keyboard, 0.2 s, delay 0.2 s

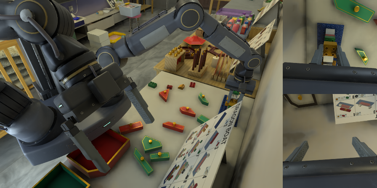R -34 255 197, 51 77 -38, 60 0 80, 110. L 415 580 648, 0 100 0, -87 0 50, 30. Base. Camera 692, -2 63 78, 100 3 0

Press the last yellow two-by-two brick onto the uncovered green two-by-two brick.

L> f10 x30
